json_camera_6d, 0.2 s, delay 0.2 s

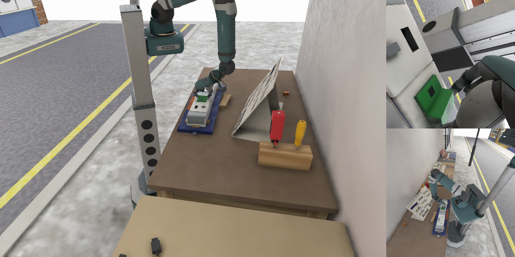R 52 -175 1377, 4 52 85, -99 -8 10, 30, tips 14 16 124, 15 77 125, 6 44 68. Base. Camera 688, -3 -84 -54
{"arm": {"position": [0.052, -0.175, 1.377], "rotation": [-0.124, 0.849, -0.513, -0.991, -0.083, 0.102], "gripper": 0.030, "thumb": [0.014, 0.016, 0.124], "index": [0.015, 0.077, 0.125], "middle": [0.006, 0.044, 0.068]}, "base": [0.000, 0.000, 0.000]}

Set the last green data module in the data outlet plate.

{"arm": {"position": [0.051, -0.173, 1.374], "rotation": [-0.131, 0.849, -0.512, -0.990, -0.088, 0.109], "gripper": 0.015, "thumb": [0.015, 0.020, 0.124], "index": [0.015, 0.072, 0.124], "middle": [0.006, 0.044, 0.069]}, "base": [0.000, 0.000, 0.000]}
